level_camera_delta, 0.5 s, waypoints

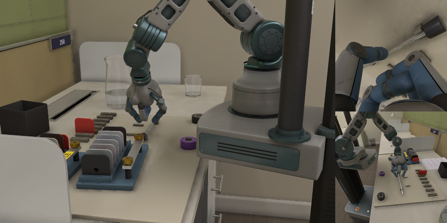R -69 412 1300, 8 90 43, -98 0 19, 30, tips 0 -20 158, -17 0 123, 0 29 159, 23 0 94. Base. Camera 480, 0 29 96, 100 1 0

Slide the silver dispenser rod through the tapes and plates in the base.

R500513500500501500491t500500500i493500488m500492498r501500504 B500500500
